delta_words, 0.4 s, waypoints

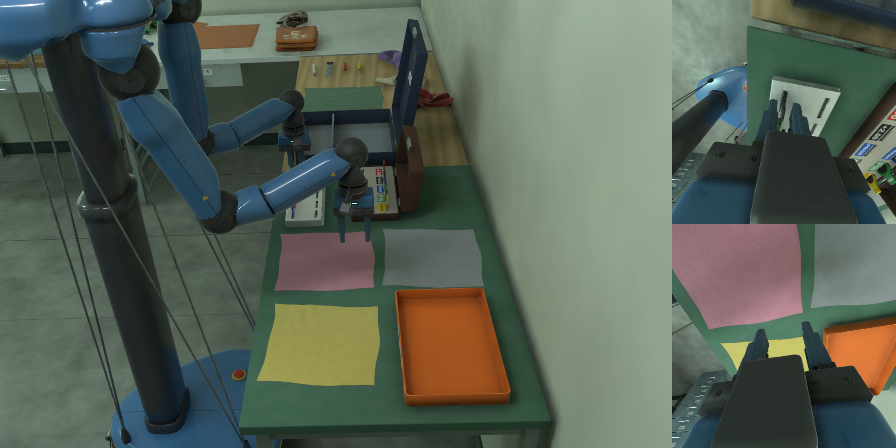R 2 929 1321, 0 100 0, 100 0 -1, 50. L -169 1014 1815, 0 100 0, 100 0 -1, 20. Base. Camera 1070, -3 56 83, 100 5 0

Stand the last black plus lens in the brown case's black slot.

R right 0 L down 5 tipaway 0 close 3 B500500500
